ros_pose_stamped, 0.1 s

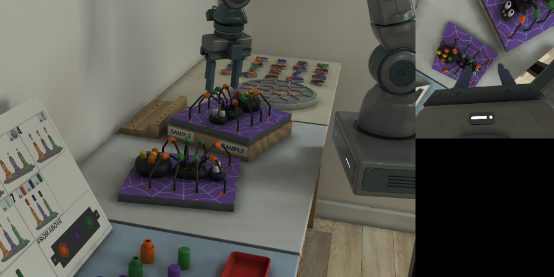R 480 77 1021, 5 -9 -99, -83 -56 1, 59. Base. Camera 465 1450 1419, 3 -93 -36, -100 -5 5
pose: {position: {x: 0.4804, y: 0.0770, z: 1.0214}, orientation: {x: 0.883, y: -0.467, z: 0.043, w: 0.028}}
gripper: {position: 0.0594}
base: {forward: 0.0000, left: 0.0000, turn_left: 0.000}

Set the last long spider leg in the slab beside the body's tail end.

finished: true
